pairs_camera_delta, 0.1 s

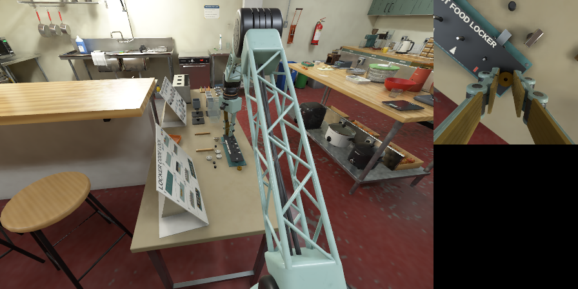R 80 -83 1171, 0 81 58, -68 -43 59, 24. Base. Head -31 36. Camera 680, 0 -81 -59

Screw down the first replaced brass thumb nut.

position x=-1 y=+0 z=+0 rotation rx=+0.0 ry=+15.8 rz=+11.5 grip=-24 | base forward=+0 left=+0 turn_left=+0.0
